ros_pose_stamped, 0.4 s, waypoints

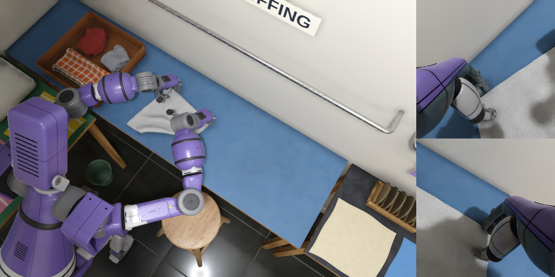R 651 -278 797, 1 0 -100, 95 -32 1, 35, tips 15 22 124, 21 71 125, 4 71 125, -12 72 122. L 715 -92 798, 0 0 -100, -95 32 0, 35, tips 15 -22 124, 21 -71 125, 4 -72 125, -13 -72 122. Base. Camera 156 -570 2126, 31 16 -93, 49 -87 1
right_pose: {position: {x: 0.6511, y: -0.2782, z: 0.7965}, orientation: {x: 0.812, y: 0.584, z: 0.002, w: 0.003}}
right_gripper: {position: 0.0349}
right_thumb: {thumb_x: 0.0152, thumb_y: 0.0216, thumb_z: 0.1244}
right_index: {index_x: 0.0211, index_y: 0.0715, index_z: 0.1254}
right_middle: {middle_x: 0.0039, middle_y: 0.0714, middle_z: 0.1252}
right_ring: {ring_x: -0.0125, ring_y: 0.0720, ring_z: 0.1220}
left_pose: {position: {x: 0.7154, y: -0.0922, z: 0.7981}, orientation: {x: -0.584, y: 0.812, z: 0.001, w: 0.000}}
left_gripper: {position: 0.0345}
left_thumb: {thumb_x: 0.0148, thumb_y: -0.0222, thumb_z: 0.1244}
left_index: {index_x: 0.0211, index_y: -0.0715, index_z: 0.1252}
left_middle: {middle_x: 0.0037, middle_y: -0.0719, middle_z: 0.1251}
left_ring: {ring_x: -0.0128, ring_y: -0.0720, ring_z: 0.1218}
base: {forward: 0.0000, left: 0.0000, turn_left: 0.000}

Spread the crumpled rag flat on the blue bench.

right_pose: {position: {x: 0.6510, y: -0.2782, z: 0.7926}, orientation: {x: 0.812, y: 0.584, z: 0.001, w: 0.002}}
right_gripper: {position: 0.0347}
right_thumb: {thumb_x: 0.0142, thumb_y: 0.0217, thumb_z: 0.1244}
right_index: {index_x: 0.0211, index_y: 0.0721, index_z: 0.1254}
right_middle: {middle_x: 0.0039, middle_y: 0.0715, middle_z: 0.1255}
right_ring: {ring_x: -0.0124, ring_y: 0.0721, ring_z: 0.1220}
left_pose: {position: {x: 0.7159, y: -0.0918, z: 0.7923}, orientation: {x: -0.584, y: 0.812, z: 0.001, w: 0.000}}
left_gripper: {position: 0.0352}
left_thumb: {thumb_x: 0.0149, thumb_y: -0.0220, thumb_z: 0.1244}
left_middle: {middle_x: 0.0038, middle_y: -0.0723, middle_z: 0.1250}
base: {forward: -0.0001, left: -0.0001, turn_left: 0.000}
